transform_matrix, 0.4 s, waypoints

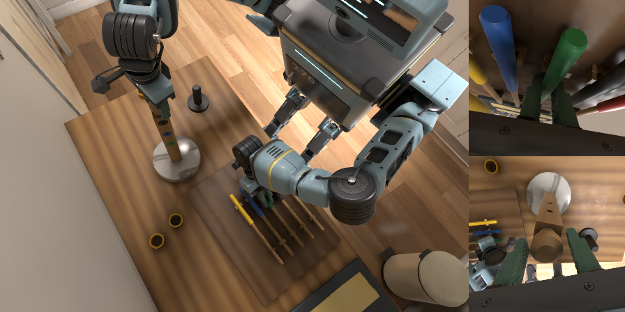R 563 -163 352, 1 2 -100, 1 -100 -2, 49. L 441 152 26, 10 64 -76, -99 10 -4, 14. Base. Camera 692 192 925, -29 -24 -93, -73 68 5
right matrix: 1.000 0.009 0.006 0.563 0.009 -1.000 0.021 -0.163 0.007 -0.021 -1.000 0.352; gripper: 0.049
left matrix: -0.051 -0.994 0.099 0.441 -0.763 0.102 0.638 0.152 -0.645 -0.043 -0.763 0.026; gripper: 0.014
base: 0.000 0.000 0.000

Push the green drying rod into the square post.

right matrix: 0.626 0.780 -0.004 0.563 0.780 -0.625 0.028 -0.162 0.020 -0.021 -1.000 0.352
left matrix: -0.051 -0.994 0.099 0.441 -0.763 0.102 0.639 0.151 -0.645 -0.043 -0.763 0.027; gripper: 0.000
